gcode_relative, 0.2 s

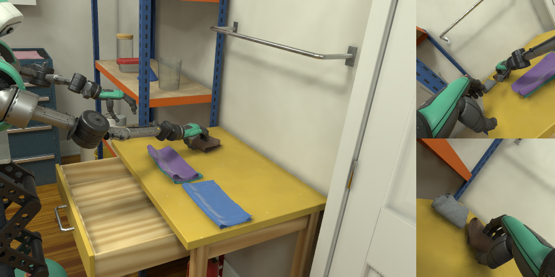R 782 -58 891, 55 14 -82, 80 20 57, 45, tips 15 18 125, 21 78 125, 4 79 125, -13 76 121, -27 78 109. L 500 56 1006, 42 -6 -90, -89 14 -43, 60, tips 15 -9 125, 21 -84 126, 4 -84 125, -12 -85 122, -28 -86 109. Base. Camera 73 -1345 1515, 47 80 -38, 87 -48 7

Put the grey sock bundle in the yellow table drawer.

T1 G91 G1 X-0.6 Y0.1 Z-1.4 A0.0 B0.0 C0.0 S28.4
T1 M100 (thumb) 1.2 8.3 -1.2
T1 M100 (index) 0.0 -4.0 -1.0
T1 M100 (middle) 0.0 -2.1 -1.0
T1 M100 (ring) 0.0 -1.6 0.1
T1 M100 (little) 0.1 -1.3 0.0
T2 G91 G1 X0.0 Y0.0 Z0.0 A0.0 B0.0 C0.0 S59.6
